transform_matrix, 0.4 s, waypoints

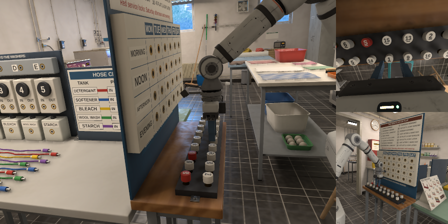R 553 163 935, -1 0 -100, 12 -99 -1, 44. Camera 400 917 1249, 36 -89 -28, -93 -36 -7
matrix: 0.993 0.118 -0.013 0.553 0.118 -0.993 0.004 0.163 -0.012 -0.005 -1.000 0.935; gripper: 0.044

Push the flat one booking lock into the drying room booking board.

matrix: 0.993 0.118 -0.012 0.554 0.118 -0.993 0.004 0.171 -0.011 -0.006 -1.000 0.925
